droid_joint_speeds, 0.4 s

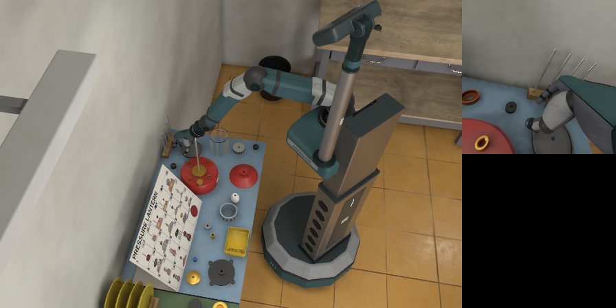R joints -46 70 82 -12 32, 498 504 64, -15 31 -94, 93 36 -2, 22, tips 15 21 124, 16 73 125, 6 43 74. Torso joints 785. Base. Camera -636 1038 1763, 47 -34 -81, -59 -80 0

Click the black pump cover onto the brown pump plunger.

[-0.06, 0.20, -0.25, 0.03, -0.04, 0.77, 0.000, 0.000, 0.000, 0.000, 0.000, 0.000, 0.000, 0.000, 0.000, 0.000, 0.000, 0.000, 0.000]
